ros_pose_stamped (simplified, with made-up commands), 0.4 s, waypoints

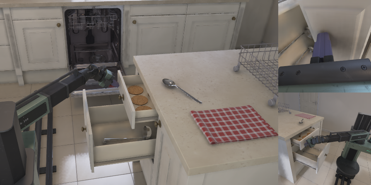R 488 -597 319, -1 -82 -58, -1 -58 82, 0. Base. Camera -1035 -296 1274, 80 -24 -55, -25 -97 5
pose: {position: {x: 0.4875, y: -0.5965, z: 0.3191}, orientation: {x: 0.888, y: -0.009, z: -0.003, w: 0.460}}
gripper: {position: 0.0000}
base: {forward: 0.0000, left: 0.0000, turn_left: 0.000}

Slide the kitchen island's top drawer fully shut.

pose: {position: {x: 0.4862, y: -0.6830, z: 0.3191}, orientation: {x: 0.888, y: -0.009, z: -0.003, w: 0.460}}
